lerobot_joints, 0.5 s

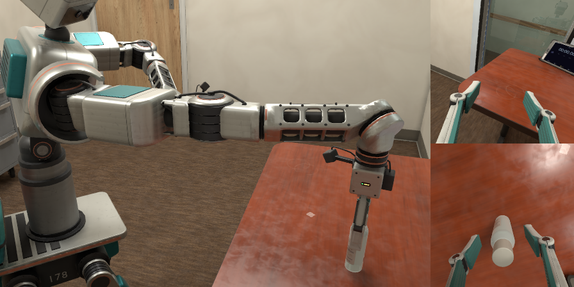R joints 113 54 -99 20 132 -112 54, 607 -779 105, 0 0 -100, 78 62 0, 80. L joints 103 -1 -106 98 28 -82 -55, 668 -188 139, 85 -45 -27, -47 -88 1, 81. Torso joints 164. Camera -41 -1330 700, 42 80 -43, 89 -46 -1
{"right_j1.pos": 112.6, "right_j2.pos": 53.9, "right_j3.pos": -99.2, "right_j4.pos": 19.8, "right_j5.pos": 132.1, "right_j6.pos": -112.3, "right_j7.pos": 54.0, "right_grip.pos": 56, "left_j1.pos": 103.0, "left_j2.pos": -0.6, "left_j3.pos": -106.2, "left_j4.pos": 98.2, "left_j5.pos": 28.4, "left_j6.pos": -81.8, "left_j7.pos": -55.4, "left_grip.pos": 56, "t1.pos": 163.6}

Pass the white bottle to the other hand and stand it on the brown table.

{"right_j1.pos": 115.4, "right_j2.pos": 49.2, "right_j3.pos": -98.0, "right_j4.pos": 10.3, "right_j5.pos": 132.1, "right_j6.pos": -117.5, "right_j7.pos": 51.8, "right_grip.pos": 56, "left_j1.pos": 103.0, "left_j2.pos": -0.6, "left_j3.pos": -106.2, "left_j4.pos": 98.2, "left_j5.pos": 28.4, "left_j6.pos": -81.8, "left_j7.pos": -55.4, "left_grip.pos": 56, "t1.pos": 163.7}
